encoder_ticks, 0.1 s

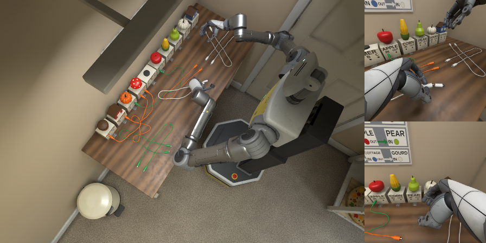R joints 14 47 -16 129 34 -73 76, 599 -272 173, 18 51 -84, 94 -34 0, 40, tips 14 23 134, 25 79 135, 6 79 135, -11 80 131. L joints 34 36 -68 124 21 -59 83, 471 -50 52, -22 -49 -84, -95 31 7, 0, tips 18 -40 122, 21 -60 123, 7 -48 68, -11 -46 61. Torso joints 766. Base. Camera 274 631 1513, 11 -27 -96, -84 -54 6
2212,2588,1863,3517,2430,1215,2917,40,14,23,134,25,79,135,6,79,135,-11,80,131,2435,2453,1278,3462,2292,1379,2997,0,18,-40,122,21,-60,123,7,-48,68,-11,-46,61,766,0,0,2048

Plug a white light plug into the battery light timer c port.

2212,2588,1863,3517,2429,1215,2917,39,14,23,134,25,79,135,6,79,135,-11,80,131,2414,2431,1312,3458,2246,1303,3074,0,20,-62,111,24,-42,111,7,-48,68,-11,-46,61,766,0,0,2048
